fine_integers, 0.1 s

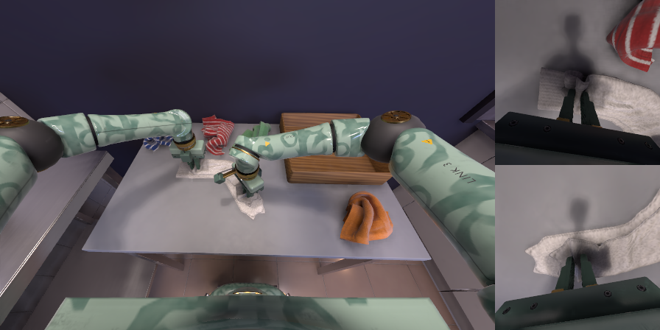R 437 0 818, 0 -1 -100, 83 56 -1, 13. L 553 208 818, -1 0 -100, 0 -100 0, 13. Base. Head 0 52. Camera 153 0 1337, 62 0 -79, 0 -100 0
43720,-3,81792,14727,27724,-140,1306,55258,20751,81842,-31372,57,95,1302,0,0,0,3,9076

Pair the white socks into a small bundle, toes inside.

43419,-196,81843,14728,27725,-156,1906,55319,21109,81787,-31368,58,106,1902,17,19,-2,21,9068
